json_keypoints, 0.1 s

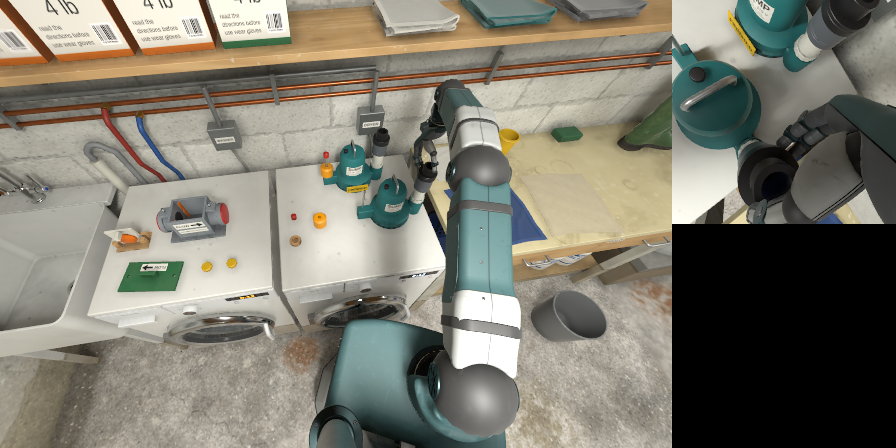R 694 60 231, -47 -37 -80, 62 50 -61, 59, tips 15 9 125, 21 84 125, 4 84 125. Base. Head 15 58. Camera 7 192 879, 51 14 -85, 26 -97 0
{"arm": {"points": [751.4, 104.9, 326.8, 669.7, 40.3, 255.3, 719.1, 79.6, 207.3], "thumb": [15.2, 9.4, 124.6], "index": [21.4, 83.6, 125.2], "middle": [3.6, 83.8, 124.8]}, "base": [0.0, 0.0, 0.000], "head": [0.262, 1.012]}

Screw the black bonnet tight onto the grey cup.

{"arm": {"points": [767.9, 66.5, 325.7, 671.1, 49.7, 249.6, 721.5, 58.6, 210.7], "thumb": [16.2, 18.4, 123.6], "index": [20.4, 75.6, 124.3], "middle": [4.5, 80.8, 124.8]}, "base": [-0.1, 0.0, 0.000], "head": [0.260, 1.010]}
